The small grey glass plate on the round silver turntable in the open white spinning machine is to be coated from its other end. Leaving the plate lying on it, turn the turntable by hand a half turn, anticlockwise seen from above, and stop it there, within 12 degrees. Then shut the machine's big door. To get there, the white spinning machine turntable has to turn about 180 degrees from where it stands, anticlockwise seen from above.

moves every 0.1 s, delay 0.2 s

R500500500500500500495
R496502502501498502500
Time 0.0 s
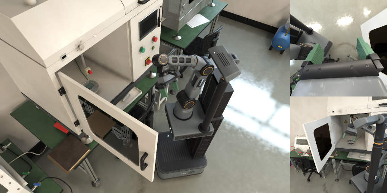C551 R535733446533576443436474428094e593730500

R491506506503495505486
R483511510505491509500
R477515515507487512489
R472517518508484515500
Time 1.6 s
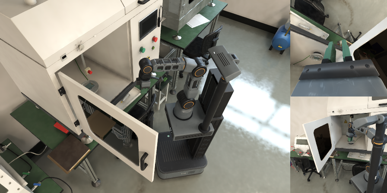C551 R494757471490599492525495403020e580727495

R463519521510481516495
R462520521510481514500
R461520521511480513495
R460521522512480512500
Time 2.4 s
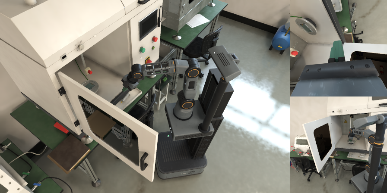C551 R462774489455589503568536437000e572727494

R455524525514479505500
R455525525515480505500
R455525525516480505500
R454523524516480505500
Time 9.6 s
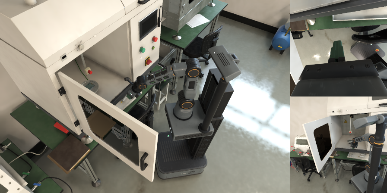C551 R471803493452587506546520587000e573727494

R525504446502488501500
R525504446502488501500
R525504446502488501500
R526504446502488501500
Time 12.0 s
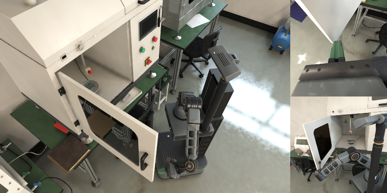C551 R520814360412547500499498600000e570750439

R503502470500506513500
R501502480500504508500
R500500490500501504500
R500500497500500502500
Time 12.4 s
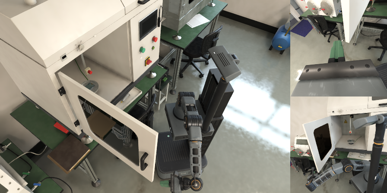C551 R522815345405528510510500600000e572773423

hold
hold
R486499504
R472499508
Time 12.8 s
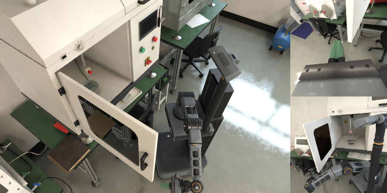C551 R522815344404526510511500599000e573778420

R459499511
R457500513
R469500520500503500500
R486500527500505500500
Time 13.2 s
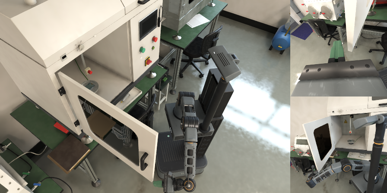C551 R509815347404526510511500599000e568775422

R503499530500507500500
R511499533500509500500
R517500535500511500500
R520501539500513499500
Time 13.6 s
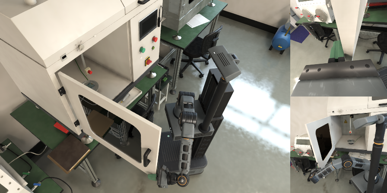C551 R505815358405526517518500598000e564768426

R522500545500515499500
R523500550500516500500
R523500555500518500500
R521501558500520500500
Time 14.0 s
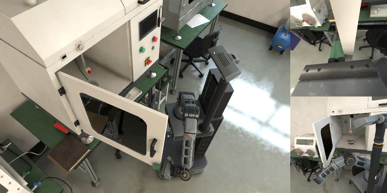C551 R513815375410526534536500593000e567760431

R518501560500521499500
R515501560501522499500
R512500561501522500500
R509500560500521500500
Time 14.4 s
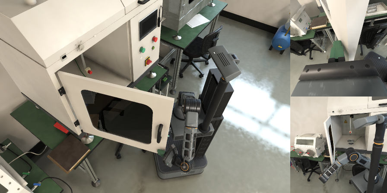C551 R521815399422526557559500581000e568752437

R508500560500521499500
R506500560500522499500
R503501559500522500500
R500501558500521500500
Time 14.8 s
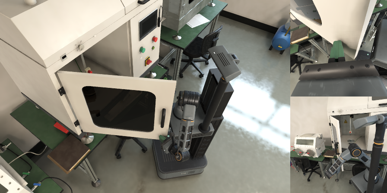C551 R524815424442526577580500560000e566744446

R497500559500521500500
R493500559500521500500
R490500557500521499500
R487501555500519499500
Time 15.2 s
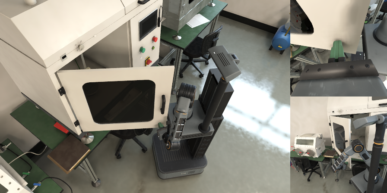C551 R524815449467526591594501534000e561739455

R485500555500515500500
R484500555501510500500
R483500555500506500500
R481500554500503500500
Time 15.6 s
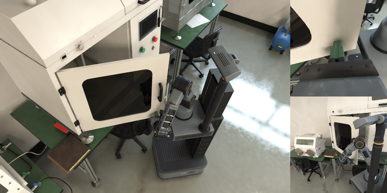C551 R518815472490526596600500510000e555735465

R478500553
R476500553
R473500551500498500500
R471500549500496501500
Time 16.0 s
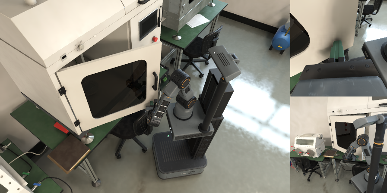C551 R510815495495526596600500505000e552733476

R470499546501492501500
R469499543501489500500
R469499539500488500500
R470500536500488500500
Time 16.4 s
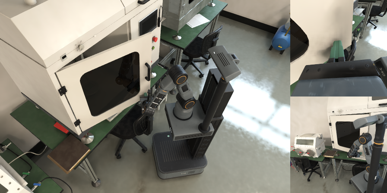C551 R498815515488526596599500512000e550732484

R471500532500489500500
R473499528500490500500
R474499524500491500500
R477499520501492500500
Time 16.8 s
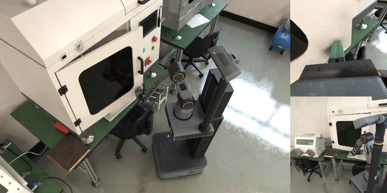C551 R486815530474526593596500527000e548732490

R479500517501493501500
R481499515500493501500
R483500513500494500500
R485499511500495500500
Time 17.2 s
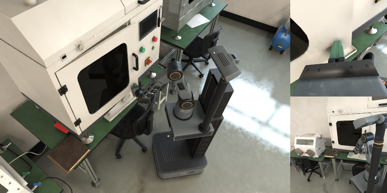C551 R478815538464526590593500537000e546733493

R487500509500496500500
R489499508500497500500
R490500508500497500500
R491500507500497500500
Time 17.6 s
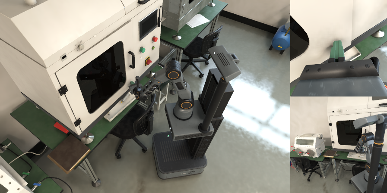C551 R472815543458526587590500543000e544734496

hold
hold
hold
R499500500
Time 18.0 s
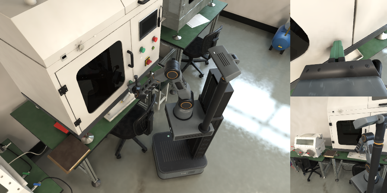C551 R469815545456526586589500546000e543734497

R501500499500500500540
R509498492499500500500
R519497483497499499540
R522495476493497495540
R519494473488496492540
R515493473485496491540
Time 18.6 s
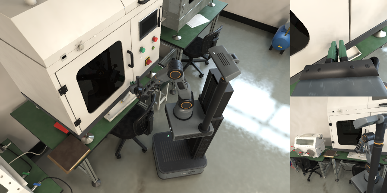C551 R474814540455529585588500547012e547732496

R513493474484496490540
R511493474483495490540
R511494474483495490540
R511493475484495491538
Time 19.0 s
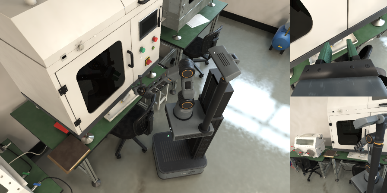C551 R480811529456551574586498552048e563728494

R510493477486495492532
R507495482489496494500
R504497488493498495500
R501499494496499497500
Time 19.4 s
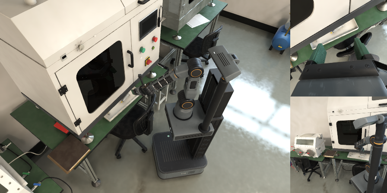C551 R485809519459570558582500558084e576727494

hold
hold
hold
R500500500
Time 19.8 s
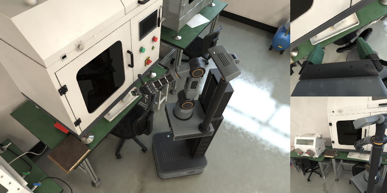C551 R486808517461574554581500559094e579727494

hold
hold
hold
hold
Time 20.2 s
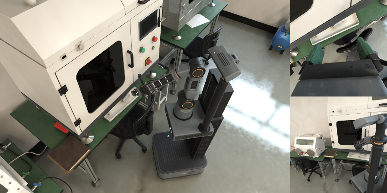C551 R486808517461574554581500559094e579727494

hold
hold
hold
hold
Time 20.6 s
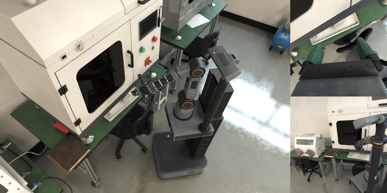C551 R486808517461574554581500559094e579727494

done
